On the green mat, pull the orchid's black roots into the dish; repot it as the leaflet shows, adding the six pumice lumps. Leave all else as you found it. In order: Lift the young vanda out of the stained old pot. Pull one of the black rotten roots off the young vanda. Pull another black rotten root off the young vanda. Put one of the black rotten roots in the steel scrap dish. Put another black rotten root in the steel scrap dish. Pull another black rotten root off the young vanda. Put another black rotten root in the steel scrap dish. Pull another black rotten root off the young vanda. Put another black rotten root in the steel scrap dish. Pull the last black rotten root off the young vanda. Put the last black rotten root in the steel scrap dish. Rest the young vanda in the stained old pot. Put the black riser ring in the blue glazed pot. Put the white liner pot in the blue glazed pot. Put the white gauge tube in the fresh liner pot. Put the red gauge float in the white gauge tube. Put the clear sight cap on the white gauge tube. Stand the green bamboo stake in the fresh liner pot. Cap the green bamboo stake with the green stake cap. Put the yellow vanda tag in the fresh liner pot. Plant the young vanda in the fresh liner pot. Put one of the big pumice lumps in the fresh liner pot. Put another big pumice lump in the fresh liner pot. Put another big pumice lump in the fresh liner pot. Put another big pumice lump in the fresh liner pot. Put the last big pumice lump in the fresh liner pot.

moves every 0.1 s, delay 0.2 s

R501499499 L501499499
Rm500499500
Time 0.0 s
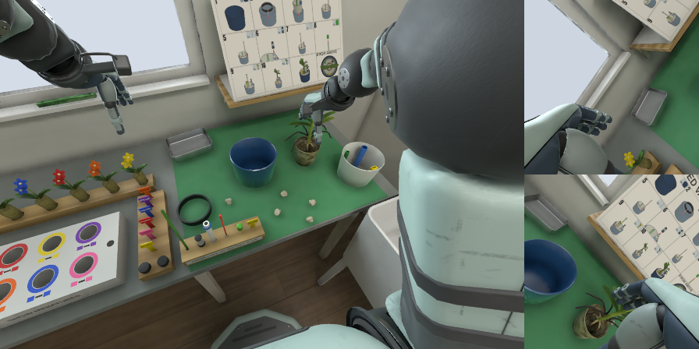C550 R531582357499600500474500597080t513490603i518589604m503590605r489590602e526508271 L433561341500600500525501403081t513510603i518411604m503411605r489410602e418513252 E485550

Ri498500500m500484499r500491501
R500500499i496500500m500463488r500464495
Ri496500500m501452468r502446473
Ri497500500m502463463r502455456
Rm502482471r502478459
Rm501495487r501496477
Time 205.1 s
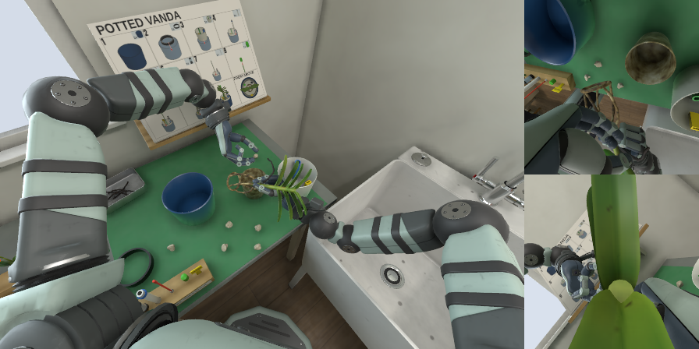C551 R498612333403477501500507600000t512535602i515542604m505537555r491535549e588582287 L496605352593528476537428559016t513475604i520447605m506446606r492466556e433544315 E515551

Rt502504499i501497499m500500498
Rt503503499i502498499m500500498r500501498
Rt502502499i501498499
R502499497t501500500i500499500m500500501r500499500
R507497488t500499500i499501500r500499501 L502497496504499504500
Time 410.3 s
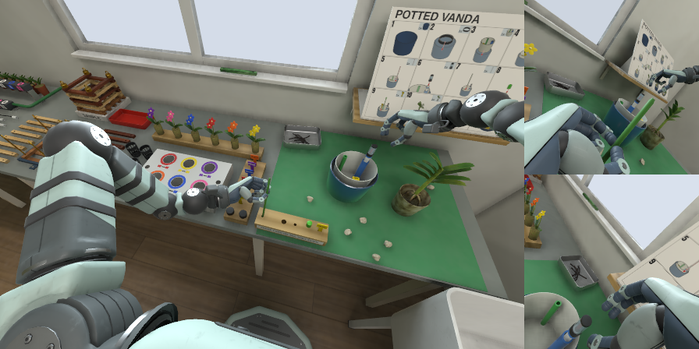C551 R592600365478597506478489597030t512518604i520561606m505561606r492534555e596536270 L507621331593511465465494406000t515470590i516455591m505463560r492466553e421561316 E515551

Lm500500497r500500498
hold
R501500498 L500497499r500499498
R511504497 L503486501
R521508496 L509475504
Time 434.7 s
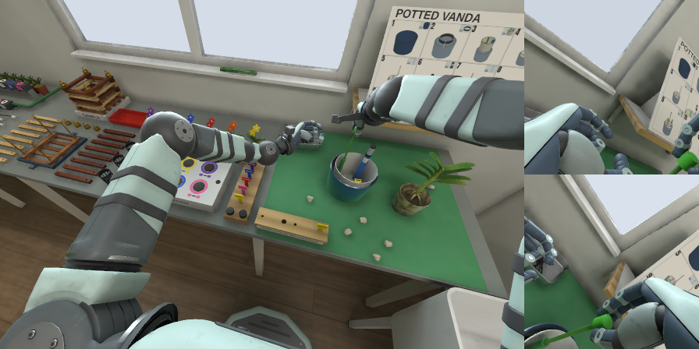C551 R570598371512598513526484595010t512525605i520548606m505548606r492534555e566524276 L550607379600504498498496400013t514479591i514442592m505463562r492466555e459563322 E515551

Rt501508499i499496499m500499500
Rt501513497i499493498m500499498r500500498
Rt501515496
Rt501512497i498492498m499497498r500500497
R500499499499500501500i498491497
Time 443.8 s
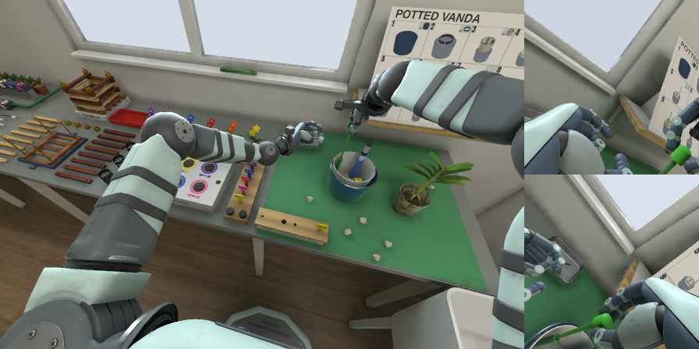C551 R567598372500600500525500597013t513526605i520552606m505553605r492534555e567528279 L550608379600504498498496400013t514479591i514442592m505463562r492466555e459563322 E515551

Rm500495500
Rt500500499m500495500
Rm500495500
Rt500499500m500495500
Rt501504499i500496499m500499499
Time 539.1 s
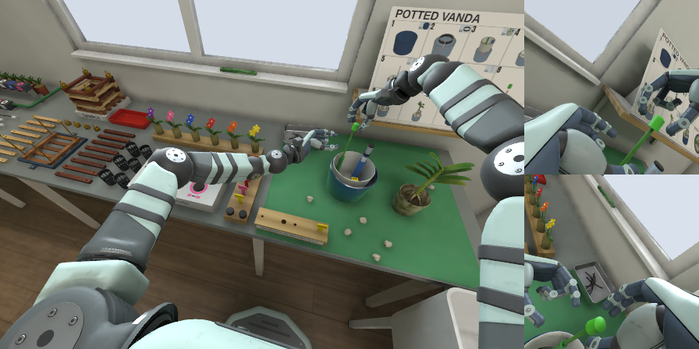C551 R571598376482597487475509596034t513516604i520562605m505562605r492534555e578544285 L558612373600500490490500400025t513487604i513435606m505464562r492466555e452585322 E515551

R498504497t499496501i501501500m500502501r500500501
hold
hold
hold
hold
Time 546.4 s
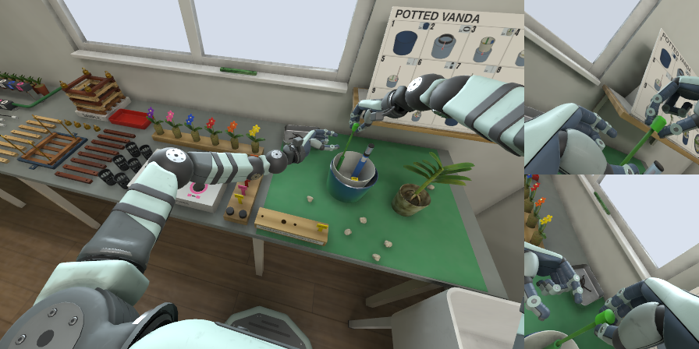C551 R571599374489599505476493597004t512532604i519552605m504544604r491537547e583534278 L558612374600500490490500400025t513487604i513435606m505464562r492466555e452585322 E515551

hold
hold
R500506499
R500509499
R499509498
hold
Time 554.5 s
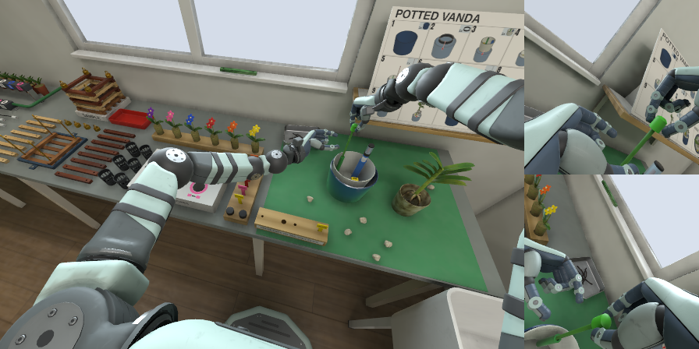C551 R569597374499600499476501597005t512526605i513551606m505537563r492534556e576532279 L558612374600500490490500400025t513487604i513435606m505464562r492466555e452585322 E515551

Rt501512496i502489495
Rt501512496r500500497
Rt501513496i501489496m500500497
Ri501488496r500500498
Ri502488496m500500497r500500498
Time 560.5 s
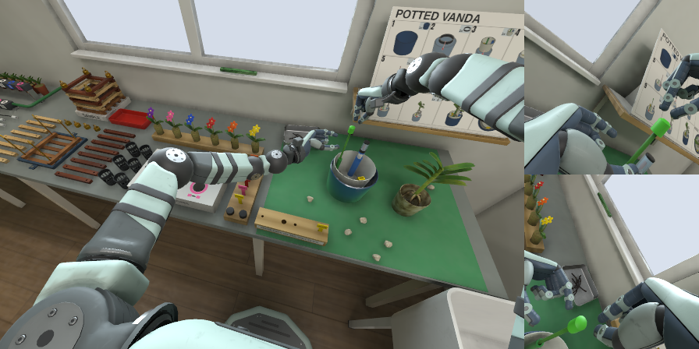C551 R569590375496600507470492595006t512525604i515551606m505537561r492534555e580530276 L558612374600500490490500400025t513487604i513435606m505464562r492466555e453585322 E515551

R498499501512491505500
R498498500513491505500
R498498500513491505500t500501501i499499500
R498499500512491506500
R498499501511492505500
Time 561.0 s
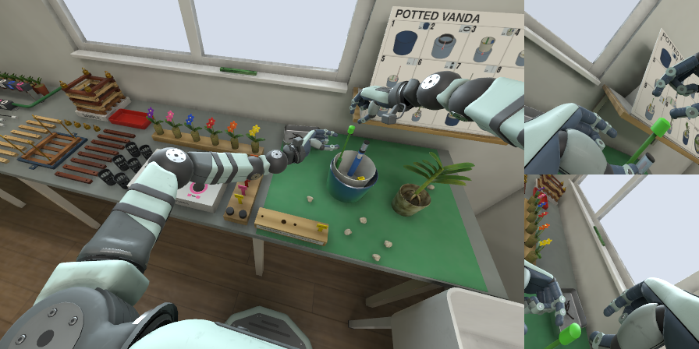C551 R568589376483594529457467584013t512521604i513557605m505537562r492534555e590534273 L558612374600500490490500400025t513487604i513435606m505464562r492466555e452585322 E515551

R499499500509493504500t500501500
R499499500506495503500
R498499499
hold
hold
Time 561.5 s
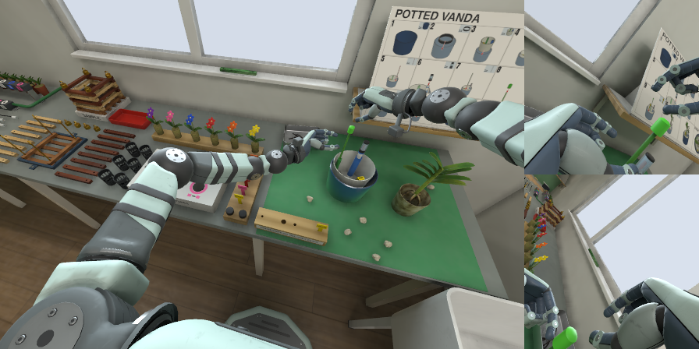C551 R567589377474588539451453573011t512523604i513556606m505537562r492534555e595540273 L558612373600500490490500400025t513487604i513435606m505464562r492466555e452585322 E515551

hold
hold
hold
R499500499
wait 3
Rt504502500i500503500m500500501
Rt523511498i499519500m499501515r500499506
Rt539528488i502541494m497522538r499506528
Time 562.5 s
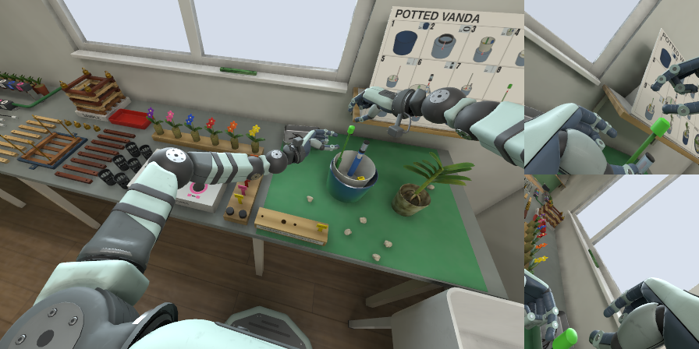C551 R567589377474588539451453573011t513523604i513557606m506537562r492534555e595540273 L558612374600500490490500400025t513487604i513435606m505464562r492466555e452585322 E515551

Rt540542474i504553482m496566538r496541545
Rt520550464i509544479m497590509r494579528
Rt497543466i508527481m501572488r495582500
Rt489527478i506511489r496554481
Ri503505495m502510490
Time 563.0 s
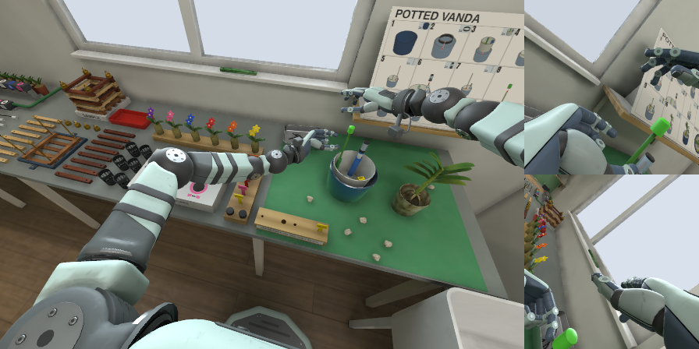C551 R567589377474588539451453573030t557575572i520616587m502619595r487601598e595540273 L558612374600500490490500400025t513487604i513435606m505464562r492466555e452585322 E515551

Rt495504497i501500499
Rt498502499r500502498 Lt500501501i500498500
Rt499500500i500501498 Lt500506501i500492500
Rt500500501 Lt500514501i500484500
Lt500519499i500480498
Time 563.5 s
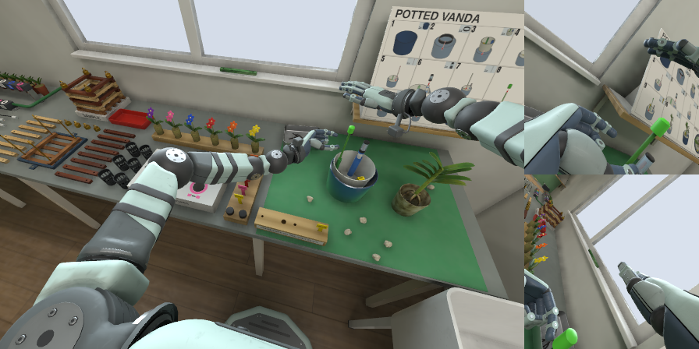C551 R567589377474588539451453573023t547588562i522619583m504629586r485622582e595540273 L558612374600500490490500400028t513489605i513433606m505464562r492466555e452585322 E515551

Lt500518498i500484498
hold
Li500496499
hold
hold
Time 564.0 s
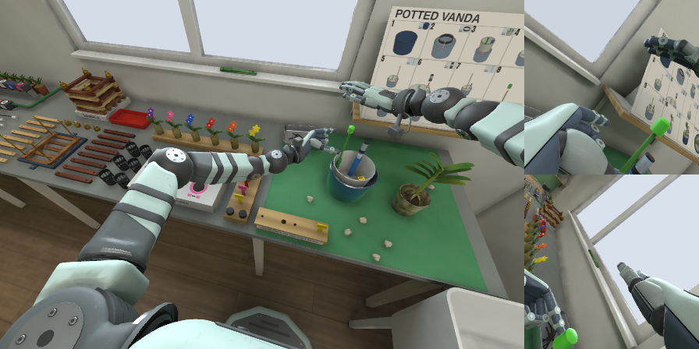C551 R567589377474588539451453573025t547587563i522620581m504629585r485622582e595540273 L558612374600500490490500400060t513510603i513412604m505464562r492466555e452585322 E515551

L502499498t500492501i500503501
L504499498t500489497i500506501
R499499499 L505499498t500486492i500509498
L505499498t500488488i500510493
L505498498t500489489i500508490
L505498498t500490493i500507487
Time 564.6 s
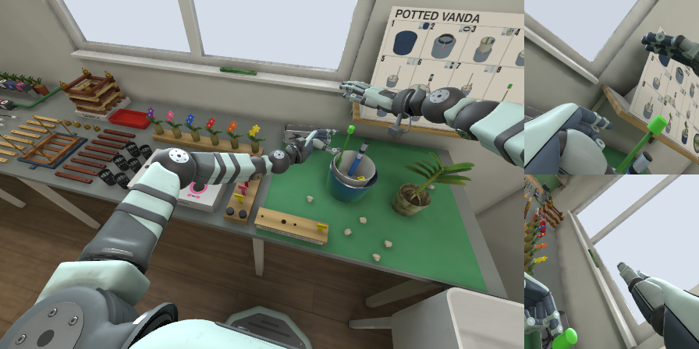C551 R567589378474588539451453573025t547587563i522620581m504629585r485622582e595540273 L560612373600500490490500400039t513495597i513423604m505464562r492466555e454585322 E515551

L505498498t501489497i501508492
L505499498t501493499i501509495
L505499498t501495500i501510499
L505499498
L505498498t500500499
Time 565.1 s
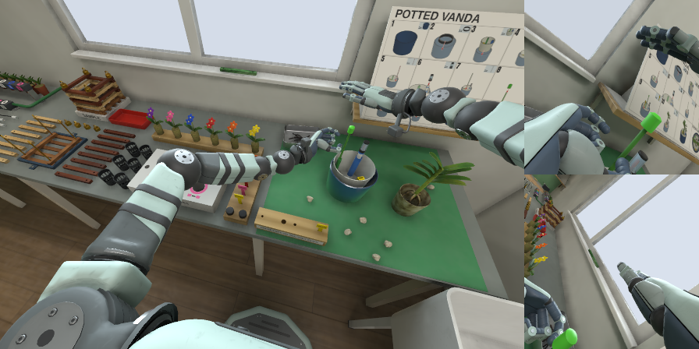C551 R567589378474588539451453573025t547587563i522620581m504629585r485622582e595540273 L563611373600500490490500400020t514482591i514436592m505464562r492466555e457586322 E515551

L504498498t500501500i501504500
L504499498t500500499
L505499497t500497500
L505499497t500498499i500503499
L504499498t500490497i501510495m500500498r500500499
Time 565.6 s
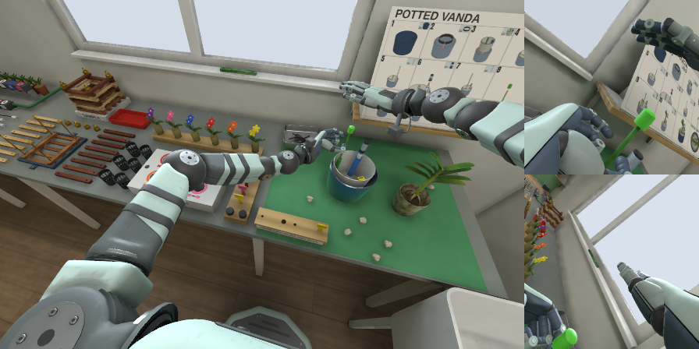C551 R567589378474588539451453573025t547587563i522620581m504629585r485622582e595540273 L566611372600500490490500400015t514481590i515443592m505464562r492466555e460586322 E515551

L502499499t500499500i499500500m500500501r500500501
Lt500496499i500503499m499500500r500500499
Lt500502502i499495503m500500501r500500501
hold
Lt500501501i500500501
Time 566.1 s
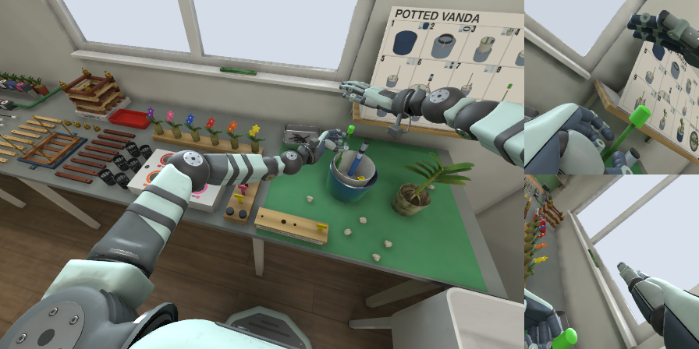C551 R567589378474588539451453573025t547587563i522620581m504629585r485622582e595540273 L568611372600500490490500400008t514476589i515447590m505464562r492466555e461586321 E515551

Lt501497500i501505500
Lt501495500
Li500505500
Lt500497500i500505500
Li501505500
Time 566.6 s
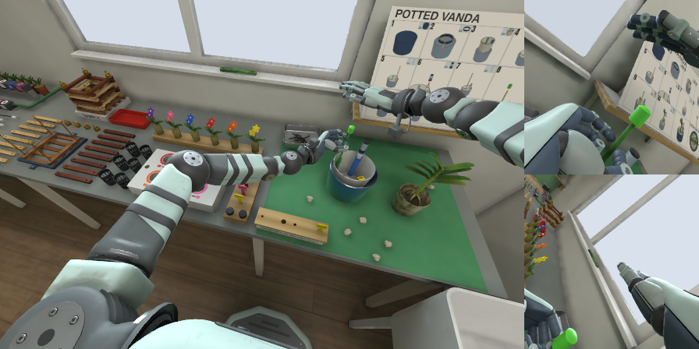C551 R567589378474588539451453573025t547587563i522620581m504629585r485622582e595540273 L568611372600500490490500400004t515473590i515449592m505464562r492466556e461586321 E515551

Lt500499500i501505500
Lt500498500i501505500
Lt500496500i500504500
Lt500496500
Lt500498499i500502499r500500499
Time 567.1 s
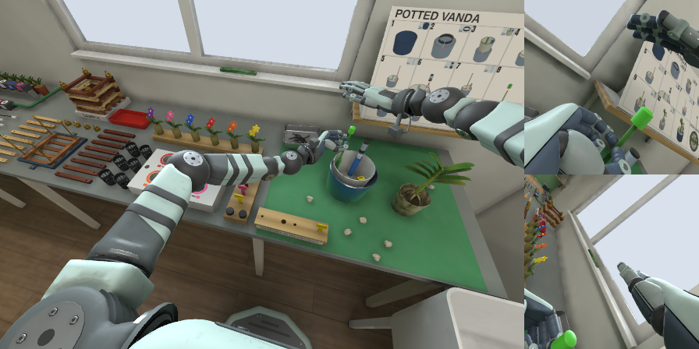C551 R567589378474588539451453573025t547587563i522620581m504629585r485622582e595540273 L568611372600500490490500400000t515471591i516456592m505464562r492466556e461586321 E515551

Lt500497498i501504497m500500498r500500497
Lm500500497
L500499499t500495498i501506497
Li501505497m500500497r500500498
Lm500500497r500500498
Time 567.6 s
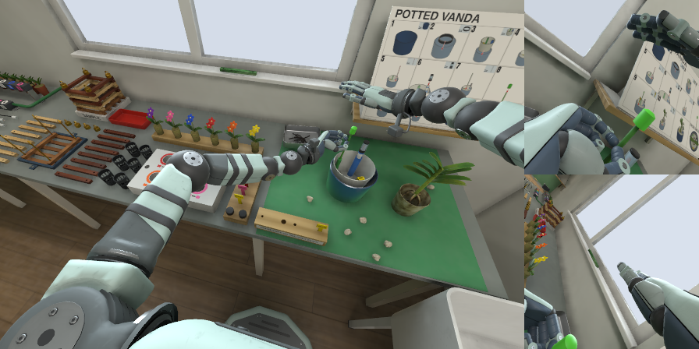C551 R567589378474588539451453573025t547587563i522620581m504629585r485622582e595540273 L568611372600500490490500400000t515470591i516456592m505464560r492466553e461586321 E515551

Lr500500498
hold
Lm500500498r500500498
hold
L502499500
L505499501m500499499r500499499
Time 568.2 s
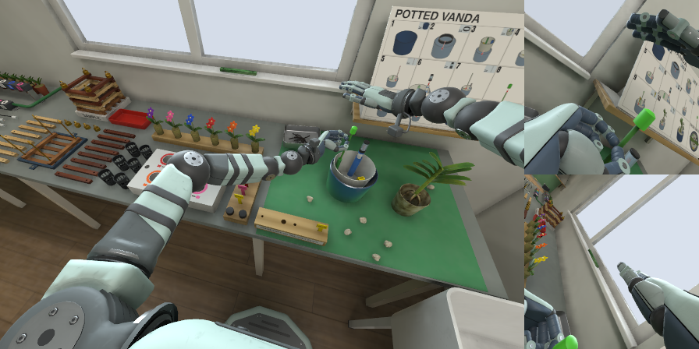C551 R567589378474588539451453573025t547587563i522620581m504629585r485622582e595540273 L568611372600500490490500400000t515470591i517456592m506463556r492466550e461586321 E515551

L506499502
L507499501
L507500500
L507500500
L507501499
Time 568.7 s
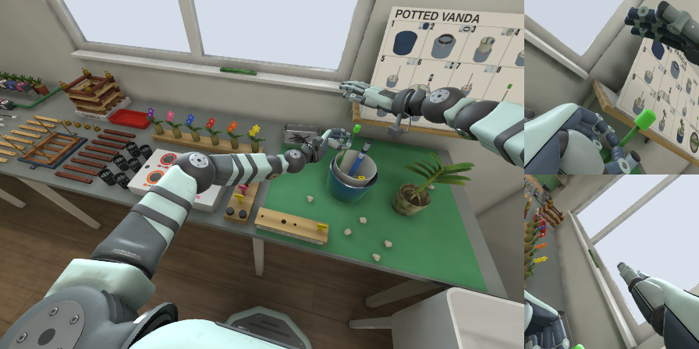C551 R567589378474588539451453573025t547587563i522620581m504629585r485622582e595540273 L572610373600500490490500400000t515470591i517457592m506463555r492465549e466587321 E515551

L508501498
hold
hold
hold
hold
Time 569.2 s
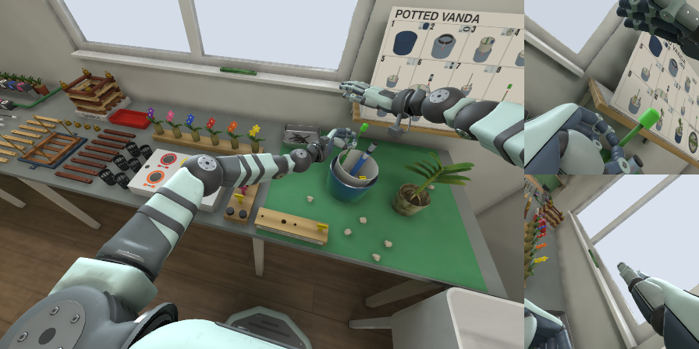C551 R567589378474588539451453573025t547587563i522620581m504629585r485622582e595540273 L575610374600500491491500400000t515470591i517457592m506463555r492465549e469588320 E515551

L497502499
L494502500
L492503500
L492502500
L492501501
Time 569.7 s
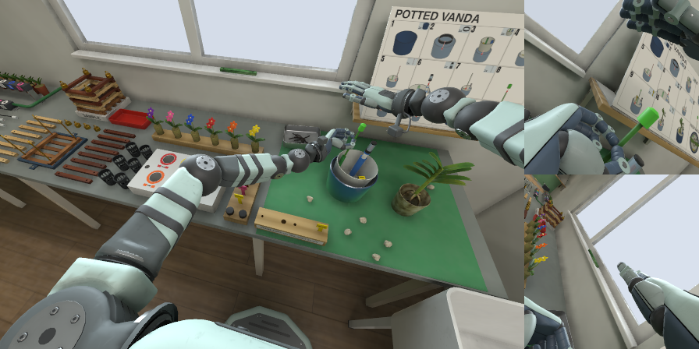C551 R567589378474588539451453573025t547587563i522620581m504629585r485622582e595540273 L573611374600500491491500400000t515470591i517457592m506463555r492465549e467588320 E515551

L493500500
L495500500
hold
hold
hold
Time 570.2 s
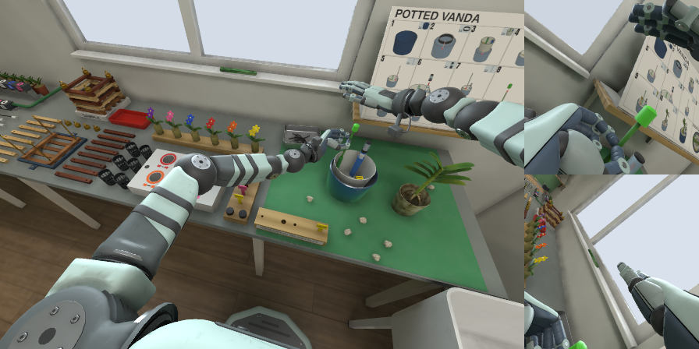C551 R567589378474588539451453573025t547587563i522620581m504629585r485622582e595540273 L570612374600500490490500400000t515470591i517457592m506463555r492465549e465588320 E515551

hold
hold
L498498499t501495497i500504498r500499499
hold
hold
hold
